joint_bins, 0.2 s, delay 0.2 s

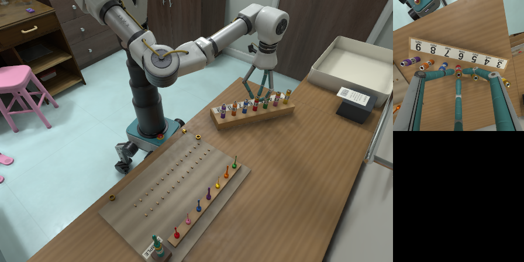R joints 60 19 -66 92 60 -102 37, 603 -24 118, 2 2 -100, 90 44 2, 24, tips 0 -19 199, 16 9 199, -16 9 199. Torso joints 395. Base. Camera 724 -790 724, -31 60 -74, 89 45 -1

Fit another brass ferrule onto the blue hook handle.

126 152 127 152 138 130 126 36 128 128 128 128 128 128 128 128 128 127 128 128 128
